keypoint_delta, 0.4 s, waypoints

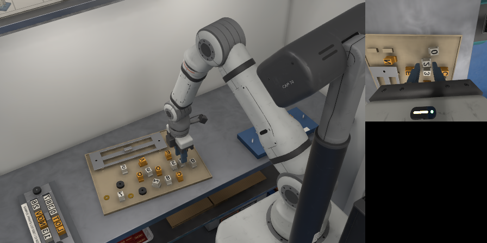R -51 1105 1004, 0 100 0, 47 0 -88, 32. Base. Camera 1159, -3 68 73, 100 4 0

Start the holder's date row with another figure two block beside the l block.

R501521500499500499500500499 B500500500
